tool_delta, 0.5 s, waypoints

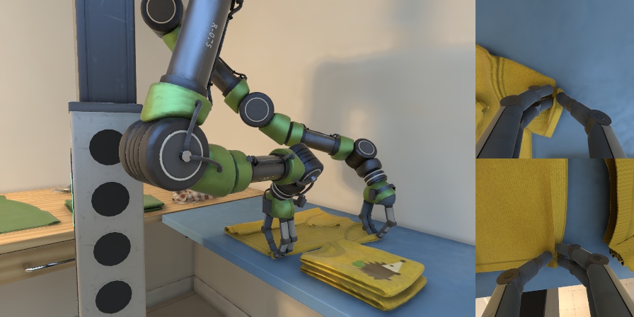R 104 315 740, 0 100 1, 57 1 -82, 6, tips 0 -12 145, 12 11 147, -12 11 146. L 413 315 873, 0 100 0, 56 0 -83, 4, tips 0 11 145, 12 -11 147, -12 -10 147. Base. Camera 1133, 0 12 99, 100 -2 0

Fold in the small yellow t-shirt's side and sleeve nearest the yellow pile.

R500495503500500500495t500507500i500490500m500491500 L499499503500500500497t500494500i500509500m500509500 B500500500
